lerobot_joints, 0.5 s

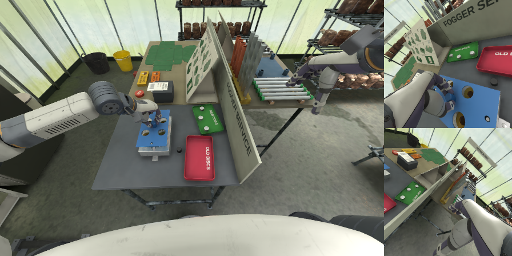R joints 98 89 -63 132 -92 89 -137, 398 -345 311, 0 0 -100, 100 0 0, 96, tips 15 -12 123, 21 106 124, 4 106 125, -13 107 122, -28 104 102. L joints 71 51 -76 117 65 -60 24, 513 116 110, 0 0 -100, -73 68 0, 14, tips 15 -32 124, 24 -60 125, 6 -62 125, -10 -40 62, -21 -40 55. Torso joints 631. Base. Head -6 52. Camera 125 -8 555, 61 -6 -79, -10 -99 0
{"right_j1.pos": 98.4, "right_j2.pos": 88.9, "right_j3.pos": -63.4, "right_j4.pos": 132.4, "right_j5.pos": -91.7, "right_j6.pos": 88.8, "right_j7.pos": -136.7, "right_grip.pos": 100, "right_thumb_x.pos": 14.9, "right_thumb_y.pos": -12.0, "right_thumb_z.pos": 123.1, "right_index_x.pos": 21.1, "right_index_y.pos": 105.6, "right_index_z.pos": 124.2, "right_middle_x.pos": 3.9, "right_middle_y.pos": 106.3, "right_middle_z.pos": 125.3, "right_ring_x.pos": -12.6, "right_ring_y.pos": 106.7, "right_ring_z.pos": 121.6, "right_little_x.pos": -28.2, "right_little_y.pos": 104.4, "right_little_z.pos": 102.2, "left_j1.pos": 71.3, "left_j2.pos": 51.1, "left_j3.pos": -75.9, "left_j4.pos": 116.8, "left_j5.pos": 65.0, "left_j6.pos": -60.0, "left_j7.pos": 24.1, "left_grip.pos": 15, "left_thumb_x.pos": 14.9, "left_thumb_y.pos": -31.6, "left_thumb_z.pos": 124.3, "left_index_x.pos": 23.7, "left_index_y.pos": -59.6, "left_index_z.pos": 125.1, "left_middle_x.pos": 6.0, "left_middle_y.pos": -61.9, "left_middle_z.pos": 124.9, "left_ring_x.pos": -10.0, "left_ring_y.pos": -40.4, "left_ring_z.pos": 61.5, "left_little_x.pos": -21.0, "left_little_y.pos": -40.2, "left_little_z.pos": 55.5, "t1.pos": 630.9, "forward.pos": 0.0, "left.pos": 0.0, "turn_left.pos": 0.0, "pan.pos": -5.9, "tilt.pos": 52.1}

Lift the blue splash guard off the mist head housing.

{"right_j1.pos": 98.3, "right_j2.pos": 89.0, "right_j3.pos": -63.4, "right_j4.pos": 132.4, "right_j5.pos": -91.8, "right_j6.pos": 88.8, "right_j7.pos": -136.7, "right_grip.pos": 100, "right_thumb_x.pos": 14.9, "right_thumb_y.pos": -12.0, "right_thumb_z.pos": 123.1, "right_index_x.pos": 21.1, "right_index_y.pos": 105.6, "right_index_z.pos": 124.3, "right_middle_x.pos": 3.9, "right_middle_y.pos": 106.3, "right_middle_z.pos": 125.3, "right_ring_x.pos": -12.6, "right_ring_y.pos": 106.7, "right_ring_z.pos": 121.6, "right_little_x.pos": -28.2, "right_little_y.pos": 104.3, "right_little_z.pos": 102.2, "left_j1.pos": 70.7, "left_j2.pos": 62.3, "left_j3.pos": -73.2, "left_j4.pos": 115.0, "left_j5.pos": 76.0, "left_j6.pos": -56.6, "left_j7.pos": 9.6, "left_grip.pos": 1, "left_thumb_x.pos": 17.0, "left_thumb_y.pos": -52.8, "left_thumb_z.pos": 116.1, "left_index_x.pos": 21.7, "left_index_y.pos": -50.0, "left_index_z.pos": 121.5, "left_middle_x.pos": 5.7, "left_middle_y.pos": -52.2, "left_middle_z.pos": 120.7, "left_ring_x.pos": -10.0, "left_ring_y.pos": -41.5, "left_ring_z.pos": 57.3, "left_little_x.pos": -21.4, "left_little_y.pos": -41.0, "left_little_z.pos": 52.2, "t1.pos": 631.0, "forward.pos": 0.0, "left.pos": -0.2, "turn_left.pos": 0.0, "pan.pos": -5.8, "tilt.pos": 52.1}
